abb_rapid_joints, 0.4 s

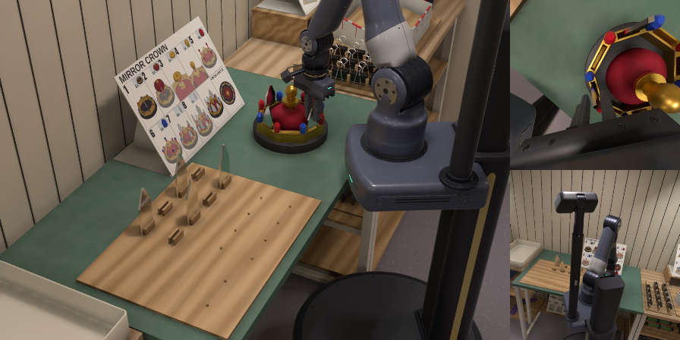R joints 50 30 124 0 26 -88, 238 -209 105, 0 0 -100, 63 -78 0, 20. Torso joints 578. Base. Camera 455 1448 1119, -3 -81 -59, -100 4 -1
MoveAbsJ [49.5,29.9,124.5,-0.1,25.5,-88.4], vmax, fine, tool0;
g_MoveTo 20.0;
Set_torso [578.2];
Set_base [0.0,0.0,0.0];

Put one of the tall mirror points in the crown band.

MoveAbsJ [49.5,28.7,124.4,0.0,26.8,-88.5], vmax, fine, tool0;
Set_base [-0.1,0.0,0.0];
